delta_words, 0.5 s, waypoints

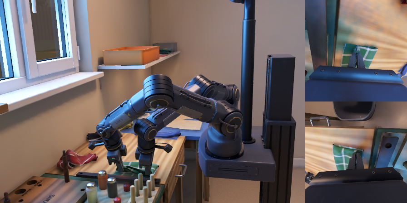R -40 564 1144, 0 93 36, -15 35 -92, 3. L -158 567 1194, 14 94 32, 6 -33 94, 4. Base. Camera 1353, -1 23 97, 100 4 0

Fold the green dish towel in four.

R right 1 up 1 tipnear 1 open 15 L up 1 tipnear 1 tipleft 1 open 14 B500500500
